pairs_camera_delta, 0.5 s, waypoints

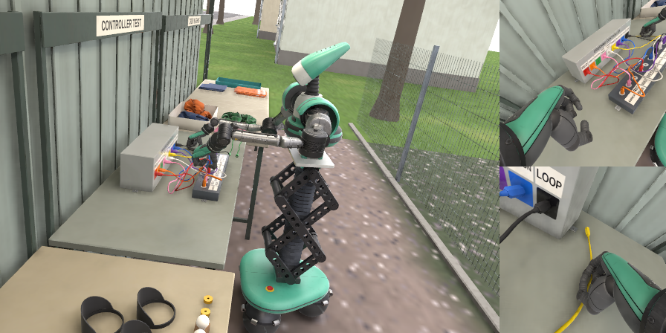R -340 -88 2385, -14 98 17, -99 -15 0, 0, tips 17 41 106, 19 50 107, 7 45 62, -11 43 56, -22 42 51. L -173 5 1592, 1 80 60, 88 27 -38, 12, tips 17 -28 106, 17 -66 108, 7 -44 74, -9 -40 66, -21 -39 60. Base. Camera 1646, 13 -92 -36

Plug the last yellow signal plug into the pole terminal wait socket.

R: position x=+8 y=-11 z=+35 grip=+1 thumb thumb_x=+5 thumb_y=+24 thumb_z=-19 index index_x=+6 index_y=-21 index_z=-20 middle middle_x=+0 middle_y=+0 middle_z=+0 ring ring_x=+0 ring_y=+0 ring_z=+0 little little_x=+0 little_y=+0 little_z=+0 | L: position x=+0 y=+0 z=+0 thumb thumb_x=+0 thumb_y=+0 thumb_z=+0 index index_x=+1 index_y=+0 index_z=+0 middle middle_x=+0 middle_y=+0 middle_z=+0 ring ring_x=+0 ring_y=+0 ring_z=+0 little little_x=+0 little_y=+0 little_z=+0 | base forward=+0 left=+0 turn_left=+0.0
